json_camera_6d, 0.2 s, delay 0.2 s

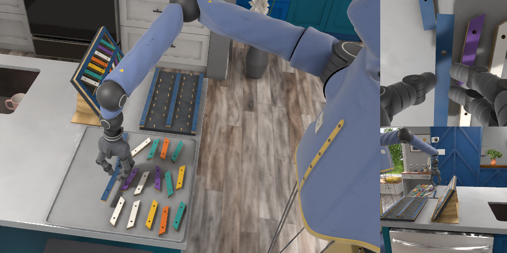R -267 165 1505, -6 73 68, 97 21 -14, 14, tips 0 -20 176, 15 16 178, -15 17 178. Base. Camera 2149, 6 -74 -67
{"arm": {"position": [-0.267, 0.165, 1.505], "rotation": [0.245, -0.649, 0.721, 0.968, 0.211, -0.139], "gripper": 0.014, "thumb": [0.000, -0.020, 0.176], "index": [0.015, 0.016, 0.178], "middle": [-0.015, 0.017, 0.178]}, "base": [0.000, 0.000, 0.000]}

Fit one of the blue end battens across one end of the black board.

{"arm": {"position": [-0.228, 0.122, 1.549], "rotation": [0.518, -0.559, 0.647, 0.853, 0.387, -0.350], "gripper": 0.000, "thumb": [0.000, -0.006, 0.171], "index": [0.015, 0.007, 0.174], "middle": [-0.015, 0.007, 0.174]}, "base": [0.000, 0.000, 0.000]}
